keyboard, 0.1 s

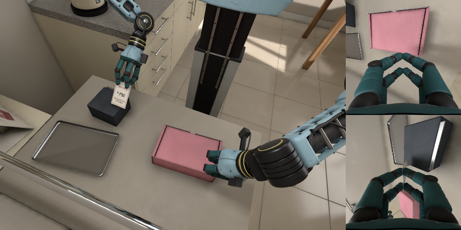R -151 511 499, -31 62 -72, 24 78 57, 0, tips 18 -5 130, 19 5 129, -19 5 129, -19 -5 130. L 142 518 195, -30 91 29, 91 36 -20, 0, tips 18 5 131, 19 -8 130, -19 -7 130, -19 6 130. Base. Camera 666, 4 81 58, 100 -5 0

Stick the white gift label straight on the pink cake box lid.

R> d21 f1 s15 k1 q1
